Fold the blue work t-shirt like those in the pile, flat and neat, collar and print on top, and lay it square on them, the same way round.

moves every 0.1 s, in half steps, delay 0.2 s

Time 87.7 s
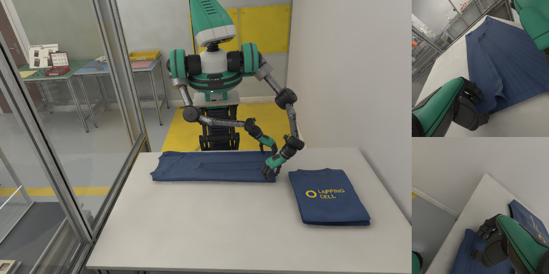C531 R569738581500600501599500483031t515524624i521569625m504569625r487571621l472572609e465677605 L563737533500600500600500501030t515476624i521430625m504431625r487430621l472428609e597666608

hold
hold
R500502500 L501502501
R500504500e501494492 L500504500
R501504501 L500504500
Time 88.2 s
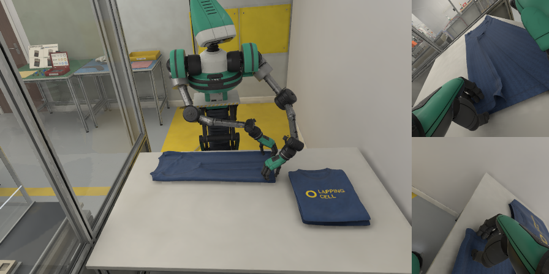C531 R568739581500600501599500483030t515524624i521569625m504569625r487571621l472572609e464677605 L563738533500600500600500501030t515476624i521430625m504431625r487430621l472428609e596666608

hold
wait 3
Rm500501500 L503502500
hold
hold
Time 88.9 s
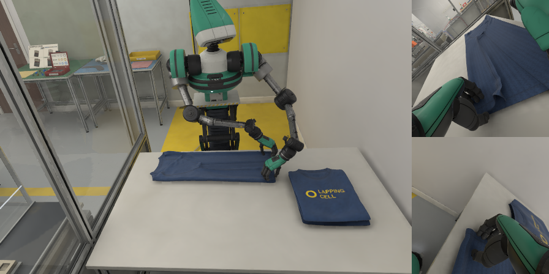C531 R569739581500600501599500483030t515524624i521569625m504569625r487571621l472572609e464676604 L563738533499600500600501501030t515476624i521431625m504431625r487430621l472428609e596667608

hold
R500504500 L500504500
R500506500i501501500e501494492 L500506500
Rt500501500m500501501
Li501501501
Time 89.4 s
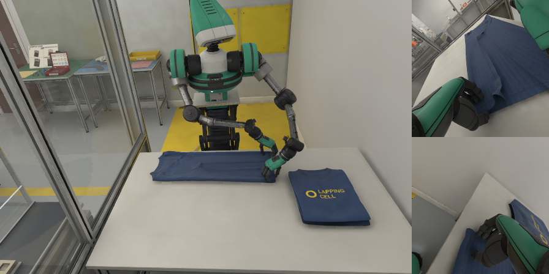C531 R569739581500600501599500483030t515524624i521569625m504569625r487571621l472572609e464676603 L563738533499600500600501501030t515476624i521431625m504431625r487430621l472428609e596667608

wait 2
Ri500501501 Lm499499500
R500506500
R500508500 Li500499500
R500510500i499502500e502494493 Lm500499501
Re501494492
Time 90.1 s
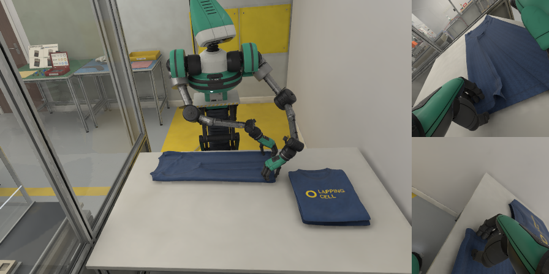C531 R569739581501600501599499483030t515524624i521569626m504569625r487571621l472572609e464675603 L563738533499600500600501501030t515476624i521431626m503431625r487430621l472428609e596667608

R497510500 Li500499500
hold
hold
Rt500502499i501499500m500499500r500498500l500498500 Lt500498500i500501500m500501500r500501500l500502500
Rt501506499i500497500r500493500l500494500 Lt500495499i500504499r500506500l500507500
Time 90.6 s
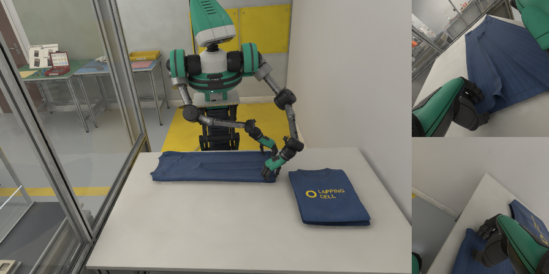C531 R569739581501600501599499483030t515524624i520570625m504569625r487571621l472572609e464675601 L563738533499600500600501501030t515476624i521431626m504431625r487430621l472428609e596667608

Rt501512497i500494499m500497499r500494500 Lt501490498i500507499m501503499
Rt502518496i500491498m500496499 Lt501488497i500508498m501504499r500505500
Rt502518495i500490498m500495499r500498500l500498500 Lt501489497i499507498m500504499l500502500
Rt501514495i500491497m500495499r500498500l500498500 Lt501489497i499507498m500504499r500503500l500502500
Rt501510497i500493498m500496500r500497500l500497500 Lt501491497i500506498m500504499l500502500
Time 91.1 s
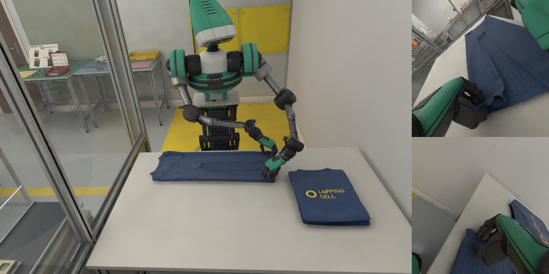C531 R569740581501600501599499483012t516537622i521563624m504565624r487564621l472566609e464675602 L563738533499600500600501501014t516465622i521438624m504434624r487437621l472435609e596667608

Rt501505499m500497500r500497500l500497500 Lt501491498i500506499m500504500l500502500
Rt501507498i500494499m500497500 Lt501490496i500507498m500504499r500502500l500502500
Ri499493499m500497500r500497500l500497500 Lt501489496i500508498m500504499l500502500
Rt501509497i499492498m500496500 Li500509498m500504499r500503500l500503500
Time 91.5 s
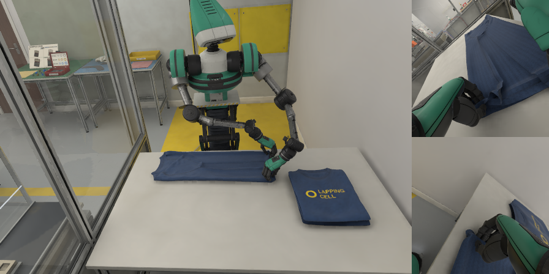C531 R569740581501600501599499483003t516543620i521560624m504561624r487561621l472563609e464675602 L563739533499600500600501501004t517458621i521441623m504438624r487439621l472437609e596667608

Rt501510496i499491497m500496499r500497500l500498500
Rt501513495i500489497m500495499l500498500 Lt501485494i499511497m500505499r500502500
Rr500498500 Lt501482492i499512495m500506498r500502500l501502500
Rt502517492i500487495m501494498r500498500l500498500 Lt502478490i499515495m500507498r500502500
Rt503521490i499485494m501493497r500498500 Lt502478489i499515494m501507498r500502500l500502500
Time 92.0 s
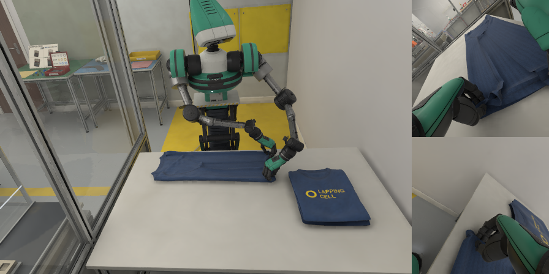C531 R569739581501600501599499483001t516543621i521559625m504559624r487558622l472559609e464675602 L563738533499600500600501501002t517458621i521442624m504441624r487443621l472441609e596667608

Rt503523488i499484493m501492497r500498500l500498500 Lt502476487i499516493m501508497
Rt503525487i499483493m500492497 Lt503474486i499518493m501509497r500502500l500502500
Ri499482493m500491497r500498500 Lt503473486
Rt503526486 Lr500502500
Ri500480492r500498500l501499500 Lt503472485i498519492m500510496r500502500l500502500
Rt504526486m501491496 Lt503471485r501502500
Rr500498499l500498500 Li498520492
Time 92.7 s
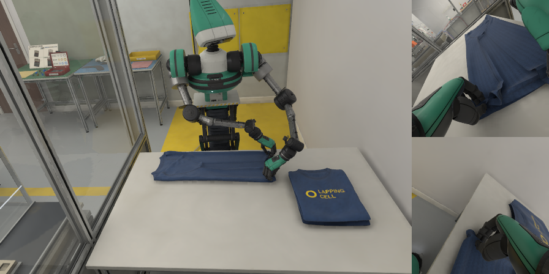C531 R569739582501600501599499483000t516545621i521559625m504558625r487555622l472557609e464675602 L563738533499600500600501501001t517458622i521443625m505442625r487446622l472445609e596667608

Rm500490496 Lr500502500
Rt503526485 Lt503471484i501521491m500510496l500501500
Ri495481492 Lr500502500
Rr500499500 Lt504470484
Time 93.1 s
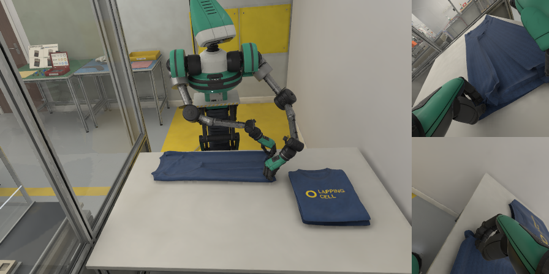C531 R569739581501600501599499483000t517545621i525558625m504557625r487554622l472555609e464675601 L563738533499600500600501501000t516458622i516442625m504444624r487447622l472446609e596667608

Li501522491
Rr500499500 Ll500501500
Lm501510495r500501500
Lt502469483r500502500
Li499522490
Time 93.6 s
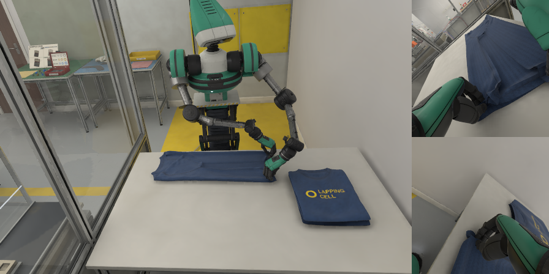C531 R569739582501600501599499483000t515545621i521558625m503557625r487553622l472555609e464675602 L563738533499600500600501501000t518458622i521443626m505444625r487449622l472448609e596667608

Lt502469483m500511495
Ll500501500
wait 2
R497502497 L500498500i499523490
R496490498500500500500e492492488 L500488500
R496478498499500499500e486486478 L500476500
R497468500499500496500t505526485i499479491l500499500e486486478 L499466499
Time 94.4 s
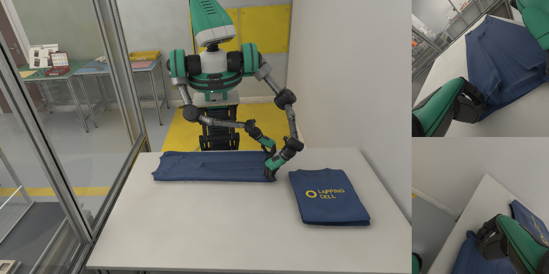C531 R569739582501600501599500483000t515546621i521558625m503557625r487553622l472555609e463674601 L563738533500600500600500501000t518458623i522443626m504444625r487450622l472448609e597666608

R499460501 L499460499
R498456504499500496500r500499500 L499456499
R499454501499500496500i494482492m501490495e484488482 L499456499
R499456501500500494500t504525486i493484493e485480474 L499456499
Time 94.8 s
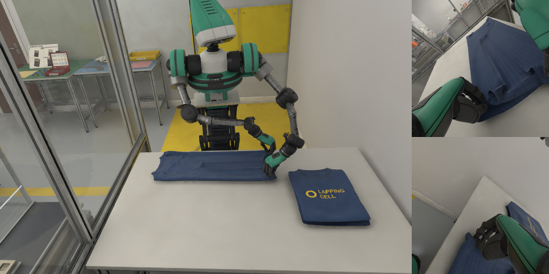C531 R568732581503600500599497483000t516547621i527555625m503556625r487553621l472554609e460672597 L563731533500600500600500501000t519458623i523443626m504444625r487450622l472449609e599664609

R500458500e486480475 L499458499
R499462501499500496500t504525486r500499500l500499500e488488484 L499460499
R499466501t505525486i494483492m501489495 L497466500
R499470501500500497500 L500470500
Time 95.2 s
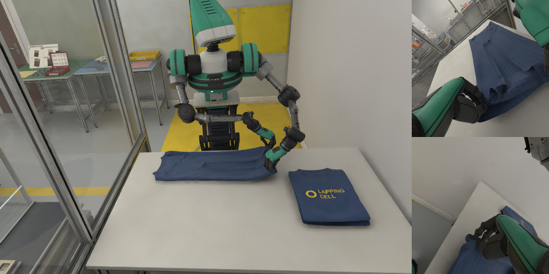C531 R568725581506600500598494483000t515548620i526555625m503557625r487552621l472554609e458669593 L563723532500600500600500501000t519458623i523443626m504444625r487450622l472449609e601663610

R500480500m502488495 L500482500
R500492500r500499500
hold
Rt504525485i491484493l501499500
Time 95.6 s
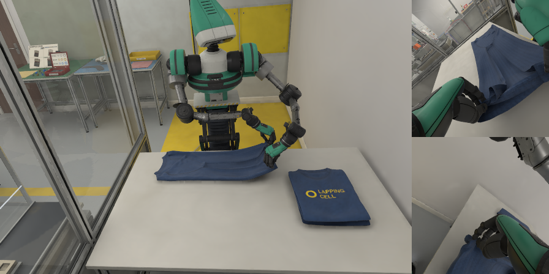C531 R568718582508600499598492483000t515549621i528553624m504557626r487551622l472553609e456668592 L562717532500600500600500501000t519458623i523443626m504444625r487450622l472449609e603661610

hold
Ri494482492
Ri500480491
Rm501485493
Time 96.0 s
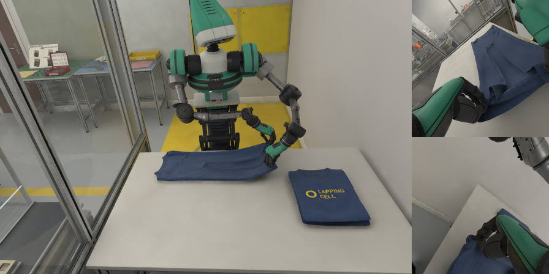C531 R568719581508600499598492483000t511550620i519556626m503559626r487550622l473552609e456668592 L562717532500600500600500501000t519458623i523443626m504444625r487450622l472449609e603661610

hold
hold
Rr500499500
hold
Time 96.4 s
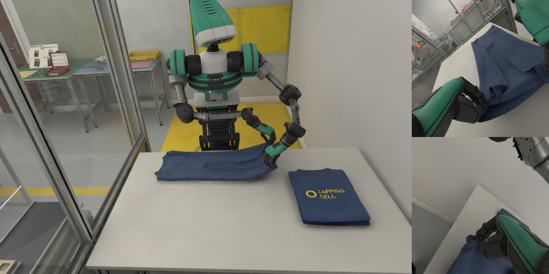C531 R568719581508600499598492483000t512550620i523554625m503559627r487550622l473552609e456668592 L562717532500600500600500501000t519458623i523443626m504444625r487450622l472449609e603661610

R500498500499500499500 L500498500
R503490500 L503490500
R508480501500500497500 L508480501
R511472501499500496500e504482486 L513472499500500503500
R513468499499500496500e503474479 L514468498
R513466499499500496500e504476480 L514464498500500503500
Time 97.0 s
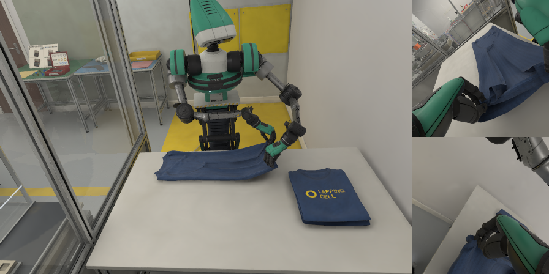C531 R569716581510600499598490483000t512550620i523554625m503559627r487550622l473552609e457667591 L563715532500600500600500501000t519458623i523443626m504444625r487450622l472449609e604660610

R513462499500500494500 L514462498
R513460499500500494500 L514460498500500503500
R513456499499500493500 L514458498
R514454501499500493500e505476485 L514456501500500503500
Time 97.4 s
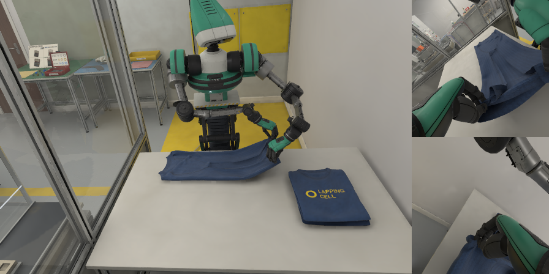C531 R572709581513599499598487483000t512550620i523554625m503559627r487550622l473552609e457663588 L566708532498600500600502501000t519458623i523443626m504444625r487450622l472449609e606658610

R514454501499500493500e504466478 L514452498500500503500
R513452499498500494500e504468480 L513450499500500503500
R510450499499500493500e504478486 L513448499500500503500
R508444501499500493500e501472483 L511446501501500504500
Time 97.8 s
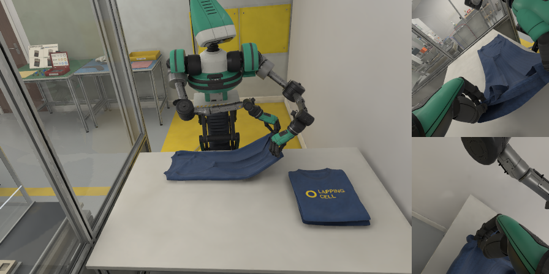C531 R575700581518598498597482483000t512550620i523554625m503559627r487550622l473552609e458658584 L569698531496600500600504501000t519458623i523443626m504444625r487450622l472449609e608655610

R508442501499500493500e500464479 L510442499
R508438501499500493500e499458477 L510436499500500503500
R507436499499500490500e497450476 L510434499500500503500
R506440500499500490500e496456480 L507438499
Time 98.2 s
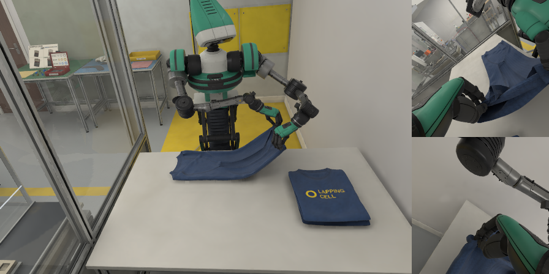C531 R577688581523597497596477484000t512550620i523554625m503559627r487550622l473552609e458651581 L572687531494600500600506501000t519458623i523443626m504444625r487450622l472449609e610651609

R503446500498500491500e494462484 L506446500501500504500
R499460501499500493500e494478490 L500458500
R490472501499500493500 L492470499
R473482503 L472482501
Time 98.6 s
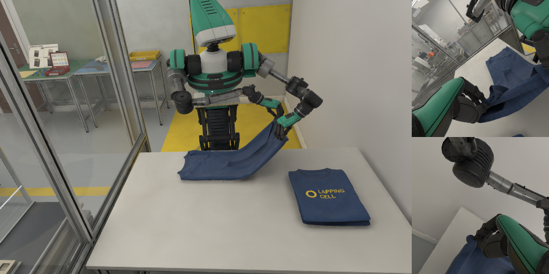C531 R578676580529596495594471484000t512550620i523554625m503559627r487550622l473552609e457643577 L573675531491600500600509501000t519458623i523443626m504444625r487450622l472449609e610648607

R454484503499500496500 L453486504
R440488505 L440488505
R433492506500500497500 L435490505e492504494
R437496505 L437494505
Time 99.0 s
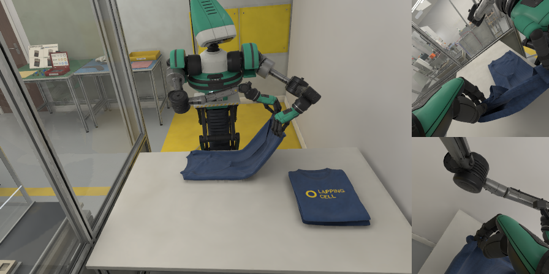C531 R572673581532594495593467484000t512550620i523554625m503559627r487550622l473552609e448644576 L567671532491600500600509501000t519458623i523443626m504444625r487450622l472449609e609649606

R446498505 L445498504
R453500504500500500500 L450500504
R456500504 L456500504
R457500503 L457498503
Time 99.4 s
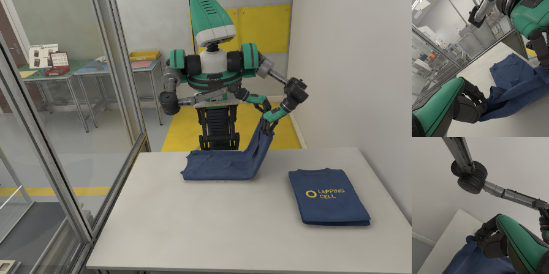C531 R560672582534594495593466484000t512550620i523554625m503559627r487550622l473552609e436645577 L554671533491600500600509501000t519458623i523443626m504444625r487450622l472449609e607650604

R459500505 L460500503
R462500502e461490505 L462500502
R464502502 L464502502
R470502502 L469500504
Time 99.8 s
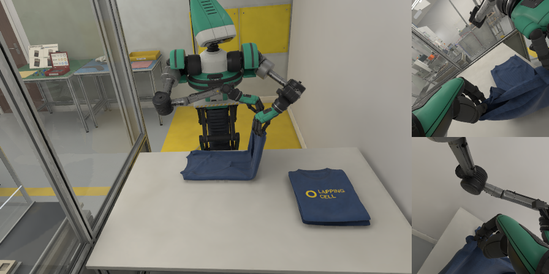C531 R552672583534594495593466484000t512550620i523554625m503559627r487550622l473552609e430645578 L547670533491600500600509501000t519458623i523443626m504444625r487450622l472449609e605651603

R474502504 L474500504
R486500502 L484500503
L494500500
R500500500
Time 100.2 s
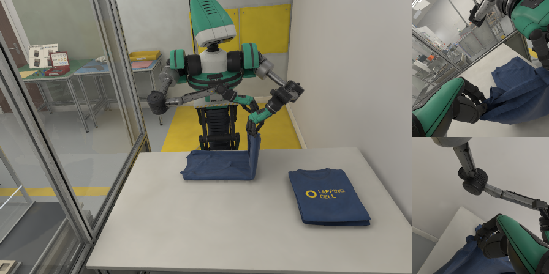C531 R545672583534594495593466484000t512550620i523554625m503559627r487550622l473552609e422644580 L540671534491600500600509501000t519458623i523443626m504444625r487450622l472449609e603652601

hold
hold
hold
hold
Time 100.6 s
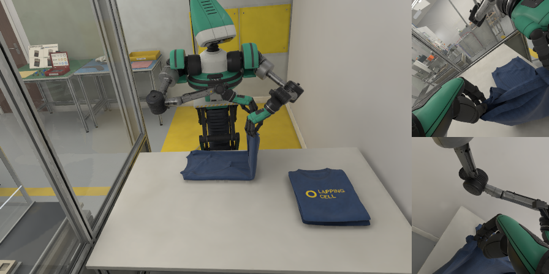C531 R545672583534594495593466484000t512550620i523554625m503559627r487550622l473552609e422644580 L540671534491600500600509501000t519458623i523443626m504444625r487450622l472449609e602652601

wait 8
R499500501500498500500 L501500501 B500501498
L503500503500498500500 B499503495
R499500501500498500500 B499504493
R500500506500496500500 L507498505500496500500 B499505491
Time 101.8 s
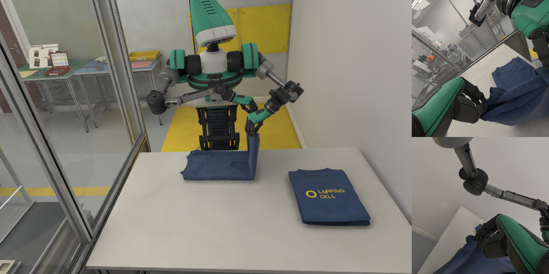C531 R545672583534594495593466484000t512550620i523554625m503559627r487550622l473552609e422644581 L540671534491600500600509501000t519458623i523443626m504444625r487450622l472449609e603652601

R498498507500494500500 L508498506500494500500 B499506488
R497498505500494500500 L507498505500494500500 B499508486
R498500507500494500500 L510500505500494500500 B498509484
R498500507500492500500 L511500506500492500500 B498510482
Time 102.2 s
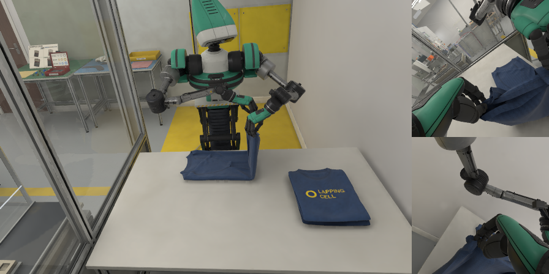C531 R545672583534594495593466484000t512550620i523554625m503559627r487550622l473552609e422643583 L540671534491600500600509501000t519458623i523443626m504444625r487450622l472449609e605653600

R497500508500492500500 L512500508500492500500 B498511480
R496498511500492500500 L511498509500492500500 B498512479
R497500508500492500500 L512500508500492500500 B498513477
R497498508500490500500 L512500508500490500500 B498513476
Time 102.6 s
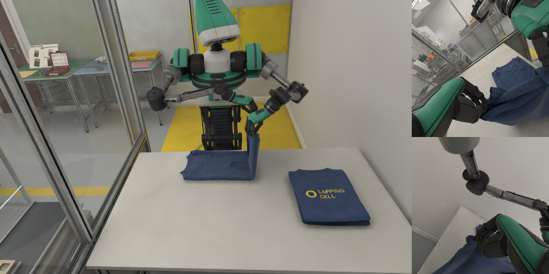C531 R545672583534594495593466484000t512550620i523554625m503559627r487550622l473552609e422642589 L540671534491600500600509501000t519458623i523443626m504444625r487450622l472449609e610652597

R497500508501490501500 L512498508500490500500 B498513475
R495500510501490501500 L512500508501490501500 B497513475
R494500511500490500500 L514498509499490501500 B497514475
R495498510500490500500 L514498509500490500500 B497514475
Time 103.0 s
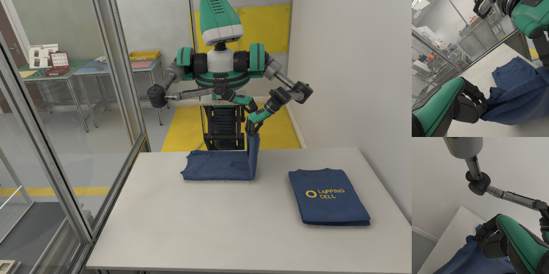C531 R545672583533594495593466484000t512550620i523554625m503559627r487550622l473552609e422640595 L540671534491600500600509501000t519458623i523443626m504444625r487450622l472449609e615652594

R496498511500490500500 L514498509500490500500 B498514475
R498500510500490500500 L512500508500490500500 B498513476
R497500508501490499500 L512500508500492500500 B498513477
R495500507501490499500 L511500506500492500500 B498512478
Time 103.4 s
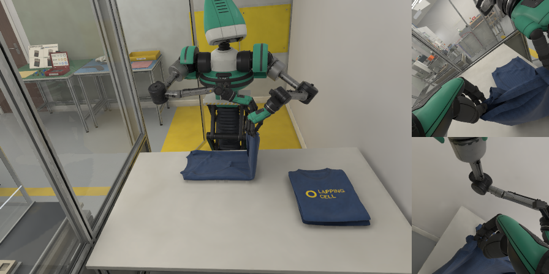C531 R545672583533594495593466484000t512550620i523554625m503559627r487550622l473552609e423639602 L540671534491600500600509501000t519458623i523443626m504444625r487450622l472449609e620651591

R494498508500492500500 L509498508500492500500 B498512479
R495498510500492500500 L509498508500492500500 B498511480
R497498508500492500500 L509498508500492500500 B498510482
R497500505500494500500 L510500505500494500500 B498509484
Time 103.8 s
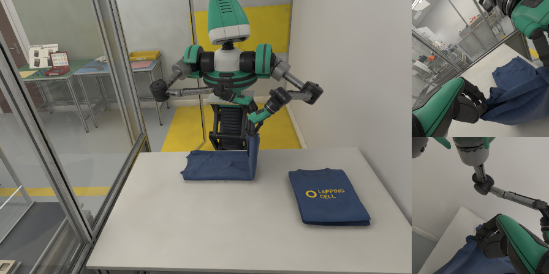C531 R545672583534594495593466484000t512550620i523554625m503559627r487550622l473552609e425638608 L540671534491600500600509501000t519458623i523443626m504444625r487450622l472449609e625650587

R497500505500496500500 L507500505500494500500 B499508486
R497500505500496500500 L504498504 B499506488
R498500504500496500500e499492499 L503500503500496500500 B499505491
L500500503 B499504493
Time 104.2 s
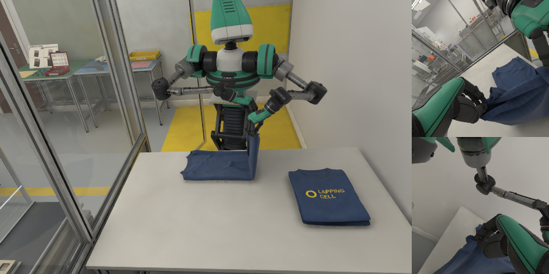C531 R545672583534594495593466484000t512550620i523554625m503559627r487550622l473552609e426638612 L540671534491600500600509501000t519458623i523443626m504444625r487450622l472449609e628649584

R500498503500498500500 L503498503 B500502496
hold
hold
hold
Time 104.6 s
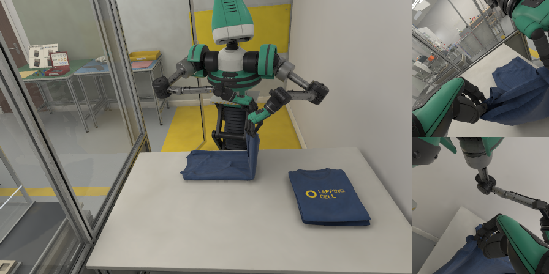C531 R545672583534594495593466484000t512550620i523554625m503559627r487550622l473552609e426637613 L540671534491600500600509501000t519458623i523443626m504444625r487450622l472449609e629649584

hold
hold
hold
hold
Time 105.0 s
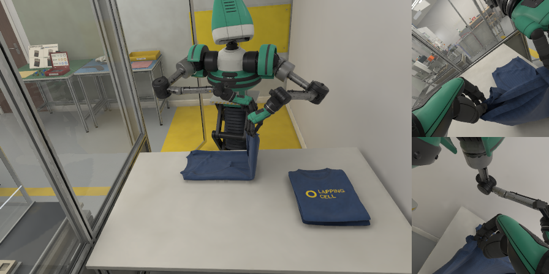C531 R545672583534594495593466484000t512550620i523554625m503559627r487550622l473552609e426637613 L540671534491600500600509501000t519458623i523443626m504444625r487450622l472449609e629649584

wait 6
R497498500 L499498501
R489492502 L489492502
R477484504500500503500 L476486503
R467480505 L467484505
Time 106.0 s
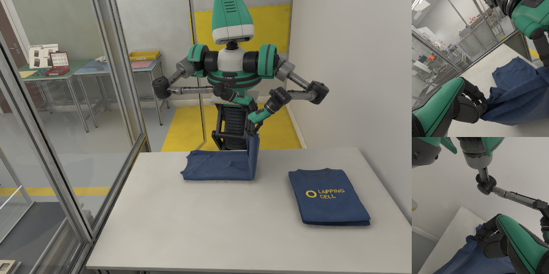C531 R545672583534594495593466484000t512550620i523554625m503559627r487550622l473552609e425637613 L540671534491600500600509501000t519458623i523443626m504444625r487450622l472449609e628649583

R463482503500500503500 L463484506
R461484505500500503500 L460484506
R461488505 L457488506
R459494505500500503500 L457494506
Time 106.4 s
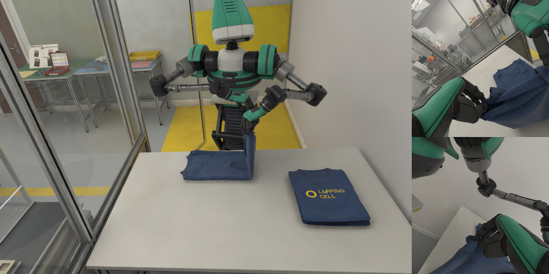C531 R538669584532595495593467484000t512550620i523554625m503559627r487550622l473552609e421634618 L533668535491600500600509501000t519458623i523443626m504444625r487450622l472449609e623650579

R457500506 L454502506
R454508506500500503500 L453510507501500499500
R453516507 L453516507
R453526507501500501500e473500542 L453526507499500499500
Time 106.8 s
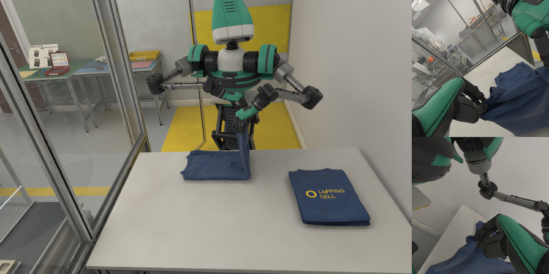C531 R530668585531595494594469484000t512550620i523554625m503559627r487550622l473552609e415634625 L524667536491600500600509501000t519458623i523443626m504444625r487450622l472449609e616653575

R453534507501500501500 L453534507499500499500
R453540507 L451542508
R451546508503500503500 L450546507
R450550507 L450550507499500499500
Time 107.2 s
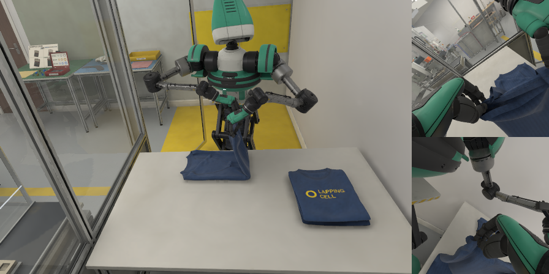C531 R520674587530595495594470484000t512550620i523554625m503559627r487550622l473552609e410635634 L514673538493600500600507500000t519458623i523443626m504444625r487450622l472449609e609656573

R451550506500500503500 L451552508
R451550506500500503500 L451550508499500499500
R451548506 L451548508500500497500
R451546506 L450546507
